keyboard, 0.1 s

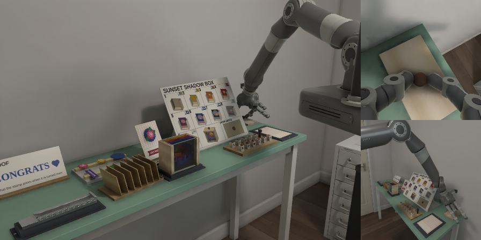R 338 501 1751, -4 85 53, 99 -4 13, 20, tips 0 -23 176, 30 125 157, 0 20 178, -30 125 157. Camera 538, 0 29 96, 100 1 0

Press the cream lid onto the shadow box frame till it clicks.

> x17 middle 0 -1 -1
